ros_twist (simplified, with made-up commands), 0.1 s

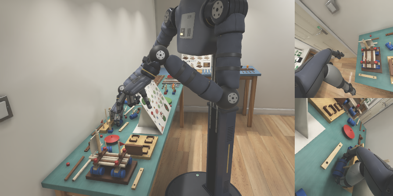R 450 -347 28, 12 -8 -99, 54 84 0, 53, tips 15 11 125, 24 79 126, 6 79 126, -10 40 66, -21 39 60. L 466 204 328, 0 0 -100, -100 0 0, 96, tips 15 12 123, 24 -105 124, 6 -106 125, -10 -40 66, -22 -39 60. Base. Camera 637 893 620, -29 -90 -33, -94 33 -7

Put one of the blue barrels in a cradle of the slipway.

right_twist: {linear: {x: 0.000, y: 0.000, z: 0.000}, angular: {x: 0.00, y: 0.00, z: 0.00}}
right_gripper: {position: 0.038}
right_thumb: {thumb_x: 0.000, thumb_y: 0.067, thumb_z: -0.005}
right_index: {index_x: 0.000, index_y: 0.000, index_z: 0.000}
right_middle: {middle_x: -0.004, middle_y: -0.024, middle_z: -0.008}
right_ring: {ring_x: 0.001, ring_y: -0.003, ring_z: -0.021}
right_little: {little_x: 0.002, little_y: 0.000, little_z: -0.016}
left_twist: {linear: {x: 0.000, y: 0.000, z: 0.000}, angular: {x: 0.00, y: 0.00, z: 0.00}}
left_gripper: {position: 0.096}
left_thumb: {thumb_x: 0.000, thumb_y: 0.000, thumb_z: 0.000}
left_index: {index_x: 0.000, index_y: 0.000, index_z: 0.000}
left_middle: {middle_x: 0.000, middle_y: 0.000, middle_z: 0.000}
left_ring: {ring_x: 0.000, ring_y: 0.000, ring_z: 0.000}
left_little: {little_x: 0.000, little_y: 0.000, little_z: 0.000}
cmd_vel: {linear: {x: 0.000, y: 0.000}, angular: {z: 0.00}}
